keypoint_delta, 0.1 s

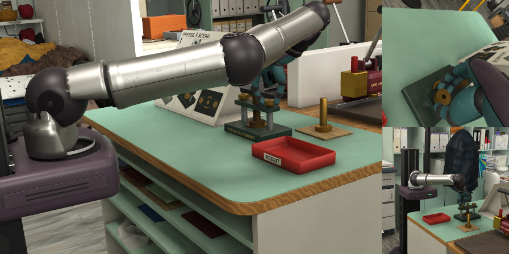R 189 274 1207, 1 100 0, -87 1 50, 21, tips 16 29 124, 25 64 125, 7 66 125, -10 42 56, -22 41 51. Camera 382, -2 27 96, 100 7 0

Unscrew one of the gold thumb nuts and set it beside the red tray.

R501499501486500511508499487t498525491i497488497m498487494r500500500l500500500
